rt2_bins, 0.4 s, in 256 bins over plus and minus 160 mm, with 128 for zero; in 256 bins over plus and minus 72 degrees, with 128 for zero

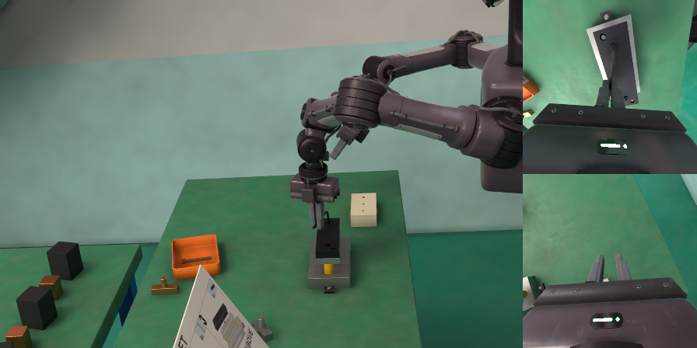R 575 -250 155, 55 -3 -83, -5 -100 0, 21. L 516 125 129, 0 0 -100, -100 9 0, 4. Base. Camera -63 1782 1053, 36 -84 -41, -93 -36 -9

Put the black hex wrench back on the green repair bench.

0 128 128 128 128 128 128 207 128 128 131 128 128 128 255 128 128 128
